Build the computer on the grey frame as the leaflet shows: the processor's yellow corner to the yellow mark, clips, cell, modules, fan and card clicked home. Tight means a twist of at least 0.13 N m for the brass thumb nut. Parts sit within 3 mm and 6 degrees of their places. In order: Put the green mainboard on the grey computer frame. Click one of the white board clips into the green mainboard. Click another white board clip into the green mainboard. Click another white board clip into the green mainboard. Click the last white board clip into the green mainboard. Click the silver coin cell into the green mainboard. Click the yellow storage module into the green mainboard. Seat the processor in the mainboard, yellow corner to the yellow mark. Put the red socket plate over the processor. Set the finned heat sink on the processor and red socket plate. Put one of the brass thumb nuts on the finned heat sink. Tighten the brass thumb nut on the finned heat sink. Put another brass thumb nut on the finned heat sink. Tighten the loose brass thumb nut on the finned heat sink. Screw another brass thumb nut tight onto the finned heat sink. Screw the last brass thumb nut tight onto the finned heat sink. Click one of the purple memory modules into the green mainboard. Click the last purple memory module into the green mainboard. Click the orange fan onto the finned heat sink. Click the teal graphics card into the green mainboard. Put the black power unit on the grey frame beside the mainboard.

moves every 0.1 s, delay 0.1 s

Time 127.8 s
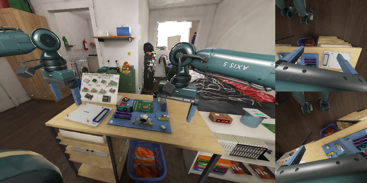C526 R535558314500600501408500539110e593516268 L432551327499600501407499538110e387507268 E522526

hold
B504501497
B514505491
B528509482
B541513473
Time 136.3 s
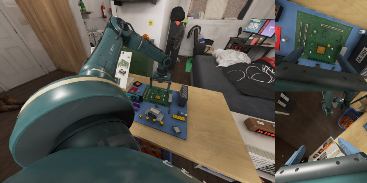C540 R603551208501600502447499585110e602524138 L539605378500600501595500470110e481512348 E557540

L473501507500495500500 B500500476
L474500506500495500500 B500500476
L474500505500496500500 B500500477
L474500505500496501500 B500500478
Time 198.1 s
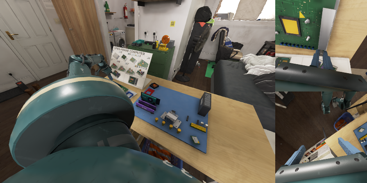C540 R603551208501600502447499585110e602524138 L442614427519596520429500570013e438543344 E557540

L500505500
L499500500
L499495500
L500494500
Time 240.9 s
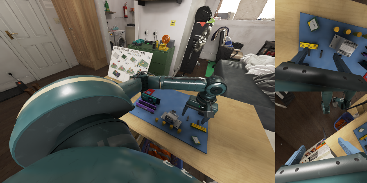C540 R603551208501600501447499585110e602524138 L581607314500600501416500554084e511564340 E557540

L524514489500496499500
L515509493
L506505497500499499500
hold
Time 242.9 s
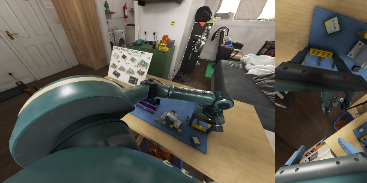C540 R603551208501600502447499585110e602524138 L588620310501600500414501550084e516569335 E557540

L500500500500500500460
L500500500500500500460
L500500500500500500490
L500500500500500500490
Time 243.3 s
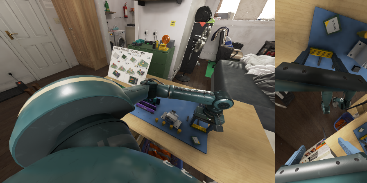C540 R603551208501600502447499585110e602524138 L588620310501600500414501550071e516569335 E557540

L500500500500500500490
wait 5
L500499500
L500492500
L498483501
L487474507
L474468513
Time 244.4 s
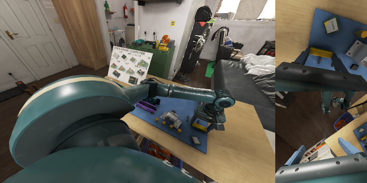C540 R603551208501600502447499585110e602524138 L588616311501600500414501550071e516567335 E557540

L463470519500501501500
L457477522500502501500
L452487524500502501500
L450496525e448492518
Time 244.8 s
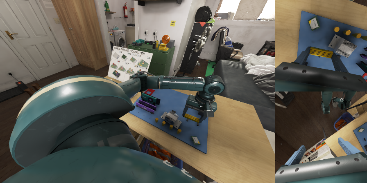C540 R603551208501600502447499585110e602524138 L573604318501600500414501551071e503563344 E557540

L449500526500501501500e444490515
L449501525499502501500e443487511
L450501525499502501500e443486506
L450500526
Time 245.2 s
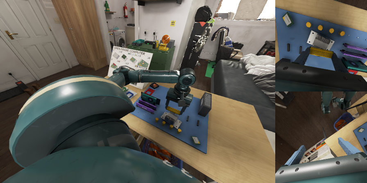C540 R603551208501600502447499585110e602524138 L552603329501600500415500553071e480559350 E557540

L450500525500501500500
L449501525500502500500
L449502526
L450502526500501501500
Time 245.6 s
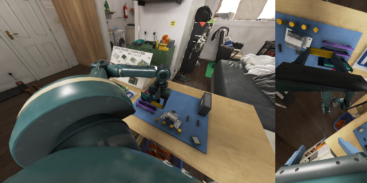C540 R603551208501600502447499585110e602524138 L527604342500600500417500556071e449547348 E557540

L451501526500502500500
L450501526
L450501525500501500500
L450502525e472472476
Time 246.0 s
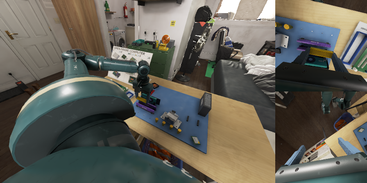C540 R603551208501600502447499585110e602524138 L508604352500600500418500557071e435535341 E557540

L449502526500501501500
L450502526500502500500
L450502526500502500500
L450502526
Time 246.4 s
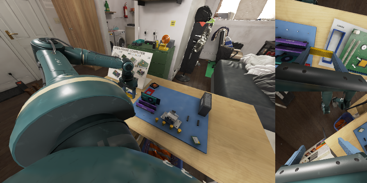C540 R603551208501600502447499585110e602524138 L486605363500600500419500559071e424524331 E557540

L450502526500501500500
L450502526501502500500
L450502526501502501500
L450502526500502501500
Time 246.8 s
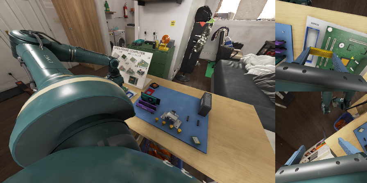C540 R603551208501600502447499585110e602524138 L461606376500600500421500561071e419518323 E557540

L450503525
L451504525501502500500
L457508522
L467512517
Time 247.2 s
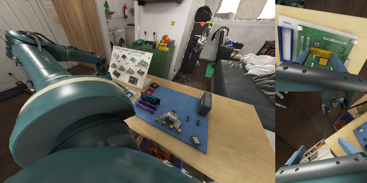C540 R603551208501600502447499585110e602524138 L440608387499600500423500563071e418520323 E557540

L481514510
L494513504
L500508501
hold
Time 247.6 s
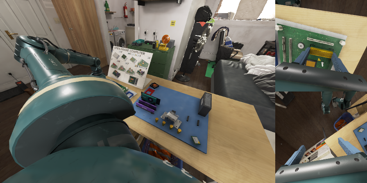C540 R603551208501600502447499585110e602524138 L433613391499600500423499563071e419523326 E557540

hold
hold
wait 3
L499501499500501500500
L499503499
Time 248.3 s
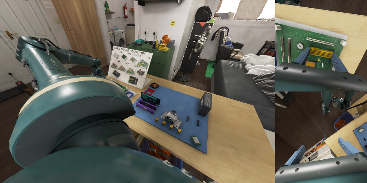C540 R603551208501600502447499585110e602524138 L433614391499600500423499564071e419523326 E557540

L500506500500500499500
L500507500
L500505500
hold
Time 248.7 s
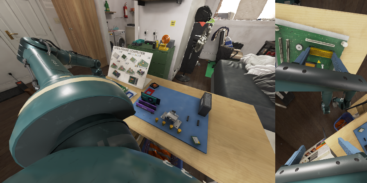C540 R603551208501600502447499585110e602524138 L433615391500600500423500564071e419524326 E557540

hold
L500506500
L500510500
L500511500
L500511499
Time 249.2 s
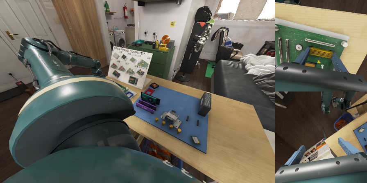C540 R603551208501600502447499585110e602524139 L433616391500600501423499564071e419524327 E557540

L500512499
L500511499
L500507499
L500503499
L500500499
L500498499
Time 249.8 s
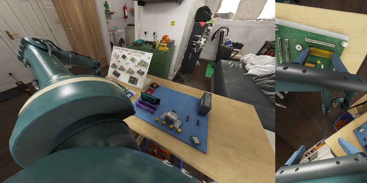C540 R603551208501600502447499585110e602524138 L433616391500600500423499564071e419524326 E557540

hold
hold
L500500499
L500501499
L500502499
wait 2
L500501499500501500510
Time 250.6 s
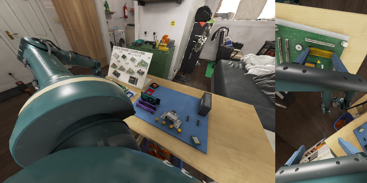C540 R603551208501600502447499585110e602524138 L433616391500600500423499564071e419524326 E557540

L500501500500501500508
hold
L500500500
hold
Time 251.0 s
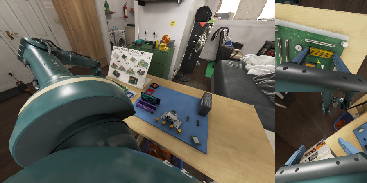C540 R603551208501600502447499585110e602524138 L433616391499600500424499564079e419524326 E557540

hold
L500490500
L502480499500501500465
L510478494500507499500
L518482488501514499500e492494488
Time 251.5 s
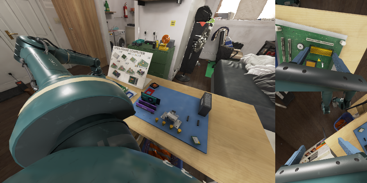C540 R603551208501600502447499585110e602524138 L434610390500600501425499566070e418521324 E557540

L523489485501518499500
L525494484501519498500
L526497484500519498500
L526497484500519498500
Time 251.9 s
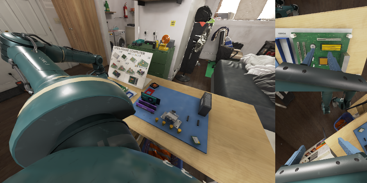C540 R603551208501600501447499585110e602524138 L442606384502600502442500581044e416519320 E557540

L526498483500519498500
L526498483500519498500
L526498483500519498500
L526499483500520498500
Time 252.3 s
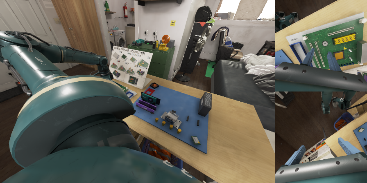C540 R603551208501600502447499585110e602524138 L455605376505600501471501596044e415518318 E557540

L525499483500520498500
L526499483500520498500
L526500483500519498500
L526500483499519498500
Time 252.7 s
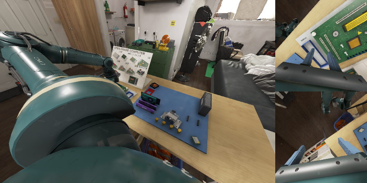C540 R603551208501600502447499585110e602524138 L465604370507600499497501600044e415519319 E557540

L525499483499519498500
L526499483499519498500
L525500483499519498500
L526500483499520498500
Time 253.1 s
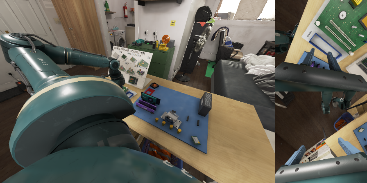C540 R603551208501600502447499585110e602524138 L476604362509599496525502597044e416520321 E557540

L525500483499519498500
L525500482499519498500
L525499482499519499500
L525499482498520499500
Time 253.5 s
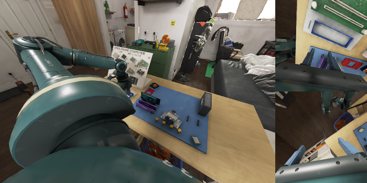C540 R603551208501600502447499585110e602524138 L487604355510599491553502585044e419523326 E557540

L525500483498520499500
L525500483498519498500
L525500483498519499500
L525499483499519499500
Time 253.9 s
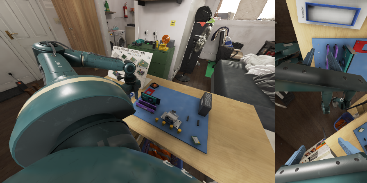C540 R603551208501600502447499585110e602524138 L499604346508599485578503563044e426530334 E557540

L525499482498519499500
L524499483498520499500
L524500483498520499500
L525500483498519499500
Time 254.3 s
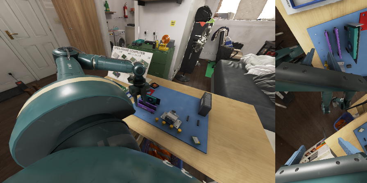C540 R603551208501600502447499585110e602524138 L510603338504598481593503537044e435537342 E557540

L524499483498519500500
L524499483498519500500
L525500483498519500500e531517513
L524500484498519500500e534515511
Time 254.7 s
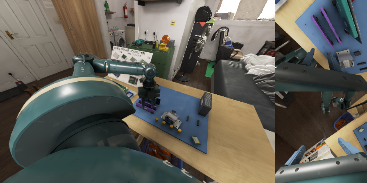C540 R603551208501600502447499585110e602524138 L519603332499598478599504513044e445543346 E557540

L524499484498520500500e535513510
L524499483498520500500
L524499483499519500500
L524500483499519501500
